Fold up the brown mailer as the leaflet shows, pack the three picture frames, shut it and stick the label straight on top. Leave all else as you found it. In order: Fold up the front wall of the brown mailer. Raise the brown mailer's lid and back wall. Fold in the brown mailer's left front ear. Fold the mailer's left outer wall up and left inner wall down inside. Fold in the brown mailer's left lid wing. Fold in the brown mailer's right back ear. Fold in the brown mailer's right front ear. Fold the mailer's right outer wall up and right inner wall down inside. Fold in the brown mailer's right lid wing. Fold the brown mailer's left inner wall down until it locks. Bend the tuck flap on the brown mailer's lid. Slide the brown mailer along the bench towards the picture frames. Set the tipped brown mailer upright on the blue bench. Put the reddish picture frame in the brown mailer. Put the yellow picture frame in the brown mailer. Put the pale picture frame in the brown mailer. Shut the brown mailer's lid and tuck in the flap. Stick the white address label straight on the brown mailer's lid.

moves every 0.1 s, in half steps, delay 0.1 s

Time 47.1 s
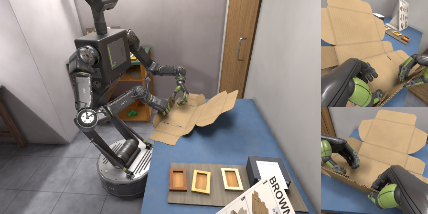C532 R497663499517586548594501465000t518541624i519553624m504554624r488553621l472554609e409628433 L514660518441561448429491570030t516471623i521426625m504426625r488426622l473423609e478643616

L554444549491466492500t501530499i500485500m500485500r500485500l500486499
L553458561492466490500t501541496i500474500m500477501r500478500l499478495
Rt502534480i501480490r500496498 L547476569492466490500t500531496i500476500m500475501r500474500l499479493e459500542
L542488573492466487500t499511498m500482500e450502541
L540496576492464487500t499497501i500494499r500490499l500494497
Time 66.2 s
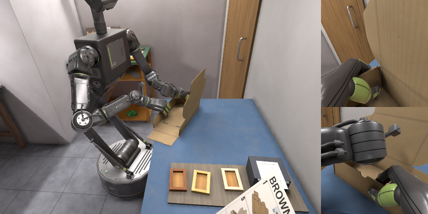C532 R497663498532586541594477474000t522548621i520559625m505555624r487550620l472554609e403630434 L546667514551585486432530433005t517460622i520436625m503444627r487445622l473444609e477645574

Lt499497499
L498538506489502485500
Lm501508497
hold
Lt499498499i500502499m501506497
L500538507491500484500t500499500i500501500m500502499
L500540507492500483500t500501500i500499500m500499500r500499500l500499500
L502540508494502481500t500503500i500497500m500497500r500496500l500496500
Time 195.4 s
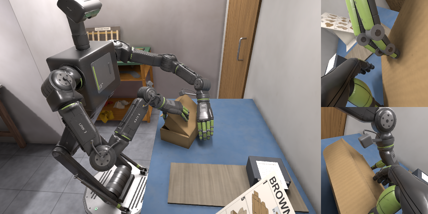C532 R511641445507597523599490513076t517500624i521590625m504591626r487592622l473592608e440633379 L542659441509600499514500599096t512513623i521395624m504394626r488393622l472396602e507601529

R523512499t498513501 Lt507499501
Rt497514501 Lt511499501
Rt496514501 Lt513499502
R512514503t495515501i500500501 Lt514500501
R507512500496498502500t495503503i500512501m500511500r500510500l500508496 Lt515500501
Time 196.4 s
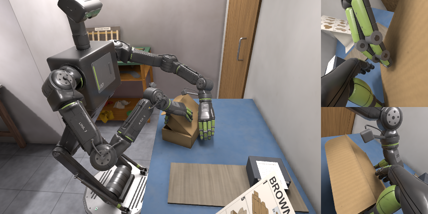C532 R513642443496598521595498530096t512493624i521609623m504606626r487606622l473598605e444627376 L544659442509600498523500597096t522511623i521395624m504394626r488393622l472396602e507602526

R498486496490482529500t502496499i500496501l499505497 L503500509500526500500t505501500
R497486501487490533500t504495499i499495502 L506496509500528500500t495502500
R496486502487498533500i500495502 L504496508500522500500t490501500
R495486504489506531500i500496502 L501496503t489501500
R495488507492514526500i500495502
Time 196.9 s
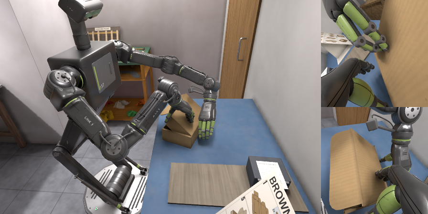C532 R512639441471595511589523539096t515489623i521608623m504606626r487607622l473601604e454619379 L546659443507600496543500590096t522512623i521395624m504394626r488393622l472396602e507602521

R496490509493520522500t500499500 Lt497500500
R494494508494518515500
Ri500495502
R497500501
Ri501496501m501498500
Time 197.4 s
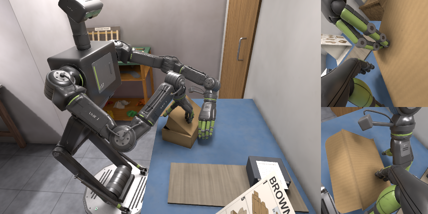C532 R511637443457589510588540526096t515487623i521606624m504608625r487607622l473601604e460616384 L546659443508600496544500590096t516512623i521395624m504394626r488393622l472396602e507601520

hold
R495500504502508501500m500498500 L496498502
R494500508501520503500 L493498503
R494500513499528502500i500498501 L491498503
R490502515501532496500 L488498504
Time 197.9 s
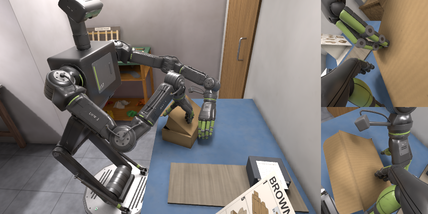C532 R511637444457589515590541517096t515488623i521604624m504607625r487607622l473601604e460617385 L545659443508600496543500590096t516512623i521395624m504394626r488393622l472396602e507602522

R487506515501532488500 L489496505
R485510514500532483500 L489496505
R488510514497528479500t500512501i500487501m500487500r500488500l500495503 L489498505
R489512512498524474500i500488501 L489498505
R490514510496520473500t500507500i500490500m500487500r500490499 L491498503
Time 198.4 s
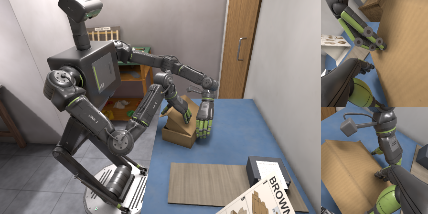C532 R510638447476594523596527491091t515494624i521598626m504601625r487600622l473599605e455623385 L543659445508600496543500590096t516512623i521395624m504394626r488393622l472396602e507602525

R493514510496516473500t500499501m500494501l500497501 L494498501
R498512506495512475500t501510501i500498500m500498500r500496500l500496502
R502508504496508478500t501512501
R503506502496506481500m500501500
R506504502498504482500r500499500
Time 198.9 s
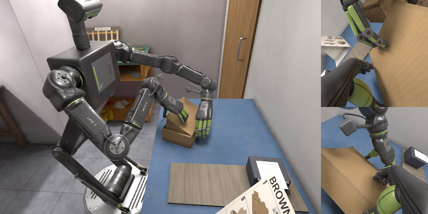C532 R509642449497598521598507480080t514498624i521591626m504593625r487592622l473593608e452626384 L542659445508600496543500590096t516512623i521395624m504394626r488393622l472396602e506602525

R504504501499502487500t502508501
R503502499t501511501i500497500m500497500r500497500l500498501
Rt501513501i500496501
R499498502500500500500t501514500i500496500m500497500l500498501
Rt501514500i500496500m500497500r500498500l500498501
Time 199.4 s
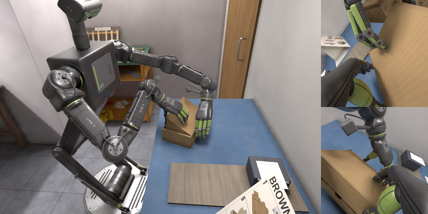C532 R510643449505598520598500478073t514502625i521589626m504592625r487589622l473591609e450628384 L542659445508600496544500590096t516512623i521395624m504394626r488393622l472396602e506602525

R500498500t502514500i500496500m500497500r500498500l500498500
Rt502515499i500494500m500495500r500497500l500497500
Rt502516499i500493500m500494500r500497500l499498500
Rt502516499i500492500m500493500r500497500l499500499
R502500501501500498500t503517498i500491499m500491499r500497500l499500499
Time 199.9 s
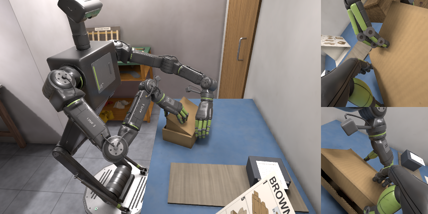C532 R510642449505598520598500478063t513510624i521586626m504591625r487585622l474584611e450628384 L542659445508600496544500590096t516512623i521395624m504394626r488393622l472396602e506602525

R504502501500502493500t503514498r500497500l499500498
R509504501500502490500t503509500i500495500m500494500r500497500l499500498 L498496503
R514506500500502493500t502504500i500499500m500497500
R516508499501502496500t502502500i500501500m500499500 L499498502
Rt500502500i500503500m500501500
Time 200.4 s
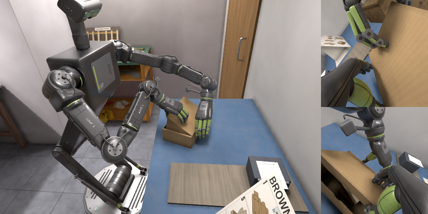C532 R512643449510598519597495477056t514511624i521580625m504584625r487581622l473582609e449628383 L542659445508600496544500590096t515512623i521395624m504394626r488393622l472396602e507602525

Rt500503500i500503500m500502501
Rt500504500
hold
Rt500505501i500501500
hold
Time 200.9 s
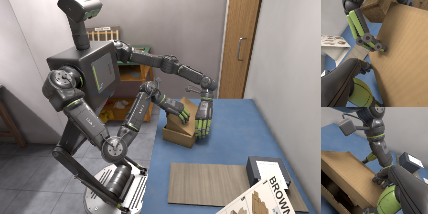C532 R513644449510598519597494477065t515505624i521584625m504586626r487580622l473582609e449628384 L542659445507600496544500590096t515512623i521395624m504394626r488393622l472396602e506602525

R506504499t500505501i500502500r500501500l500502500
R507510500t500505500i500502500m500501500r500504500
R504516501499500494500t500499500i500508500m500507500r500510500l500511499
R499518502497502486500t500502500i500505500m500503500r500508500l500508499
R496520502497504486500t500499501i500507500m500507500r500510500l500508498
